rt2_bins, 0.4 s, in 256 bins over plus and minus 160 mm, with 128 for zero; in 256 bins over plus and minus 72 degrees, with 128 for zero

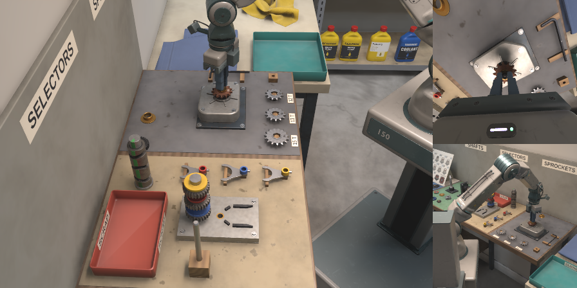R 372 -460 87, 1 0 -100, -94 -35 -1, 11. Base. Camera 994 284 809, -45 -56 -70, -76 64 -2

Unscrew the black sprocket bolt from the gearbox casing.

0 128 128 127 128 128 128 190 128 128 128
